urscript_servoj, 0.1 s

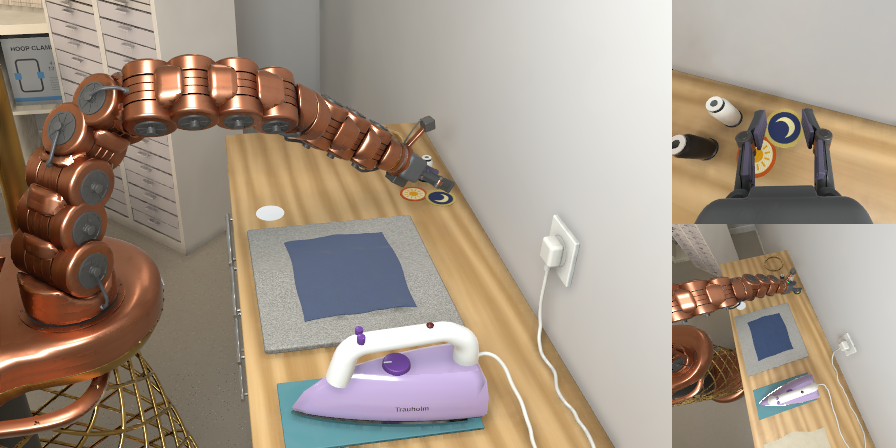R joints -49 14 30 19 46 -5 91, 785 249 51, 77 27 -57, 32 -95 0, 46. Torso joints 584. Camera 335 -1083 838, 14 83 -55, 99 -16 1
servoj([-0.8526, 0.2377, 0.5322, 0.3391, 0.7952, -0.0804, 1.5928])
rq_move(133)
set_torso([0.584])

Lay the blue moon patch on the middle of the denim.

servoj([-0.8479, 0.2399, 0.5263, 0.3411, 0.7551, -0.0827, 1.6433])
set_torso([0.583])
